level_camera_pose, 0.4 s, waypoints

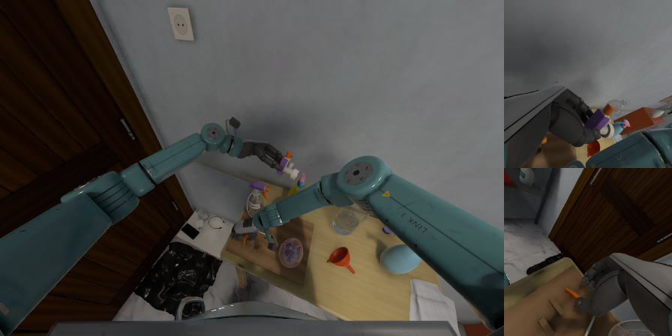R -28 684 271, 0 100 0, -98 0 18, 26, tips 15 27 124, 24 67 125, 6 68 125. L 89 365 367, 75 26 -61, -51 -36 -78, 17, tips 14 -28 125, 21 -60 125, 4 -60 126. Base. Head 0 46. Camera 741, 0 72 70, 100 0 0
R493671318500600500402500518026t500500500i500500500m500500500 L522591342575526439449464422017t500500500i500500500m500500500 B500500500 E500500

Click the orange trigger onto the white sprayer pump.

R493678318500600500402500518027 L522591342575526439449464422002t500479493i500513495m501508497
